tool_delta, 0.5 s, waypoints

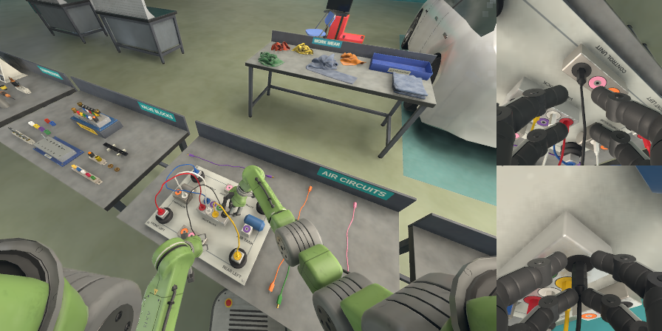R -95 801 374, -46 87 -17, 34 0 -94, 19, tips 19 -17 147, 18 18 147, -18 9 146, -18 -9 147. L -203 707 195, -10 92 39, -97 0 -26, 19, tips 18 17 147, 18 -17 147, -18 -18 146, -18 18 147. Base. Camera 894, 0 78 63, 100 0 0

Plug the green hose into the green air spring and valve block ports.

R494505445502503503500m500510500r500490500 L496500494500500501501t500499500i500500500m500500500r500500500 B500500500
